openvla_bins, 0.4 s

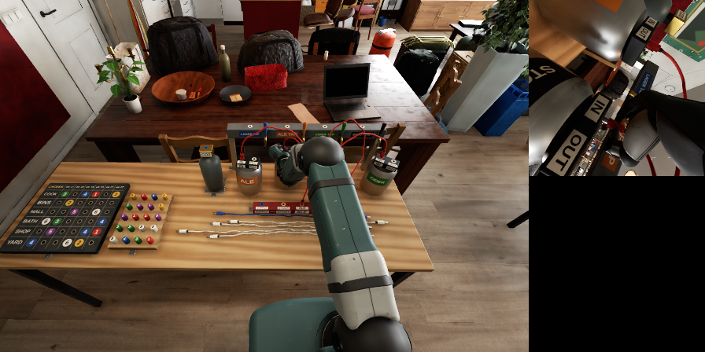R 92 -134 1068, 48 -48 74, -87 -40 30, 3, tips 18 34 106, 20 58 108, 6 46 62. Base. Camera 950, 0 -65 -76

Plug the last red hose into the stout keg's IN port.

128 130 129 128 129 127 0 129 135 123 129 123 124 128 128 128 128 128 128
